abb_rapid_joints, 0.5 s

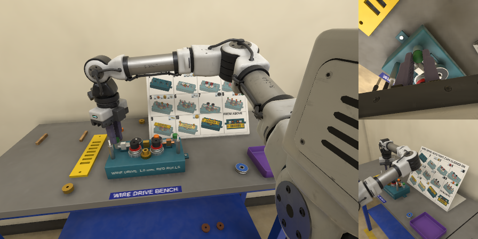R joints 8 105 -93 96 -76 86 27, 644 342 88, 1 0 -100, 87 -50 1, 17. Torso joints 605. Base. Camera 143 184 412, 88 -9 -47, -11 -99 -1
MoveAbsJ [8.4,105.2,-92.5,96.3,-75.5,85.9,26.9], vmax, fine, tool0;
g_MoveTo 17.0;
Set_torso [604.7];
Set_base [0.0,0.0,0.0];

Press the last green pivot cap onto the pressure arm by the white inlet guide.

MoveAbsJ [8.2,105.0,-92.9,96.2,-75.7,85.7,26.9], vmax, fine, tool0;
g_MoveTo 0.0;
Set_base [0.0,-0.1,0.0];
